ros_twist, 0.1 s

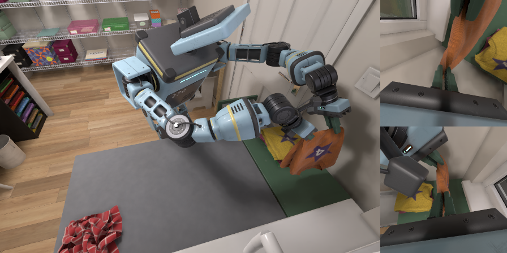R 696 74 1074, 48 60 -64, 86 -44 24, 6. L 750 177 1072, 62 7 -78, -74 39 -55, 7. Base. Camera 717 -516 1553, -51 46 -73, 67 74 0

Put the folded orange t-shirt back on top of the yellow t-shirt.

right_twist: {linear: {x: 0.037, y: 0.111, z: -0.015}, angular: {x: -0.01, y: 0.03, z: -0.17}}
right_gripper: {position: 0.007}
left_twist: {linear: {x: 0.053, y: 0.116, z: -0.009}, angular: {x: 0.01, y: -0.06, z: -0.07}}
left_gripper: {position: 0.007}
cmd_vel: {linear: {x: 0.000, y: 0.000}, angular: {z: 0.00}}
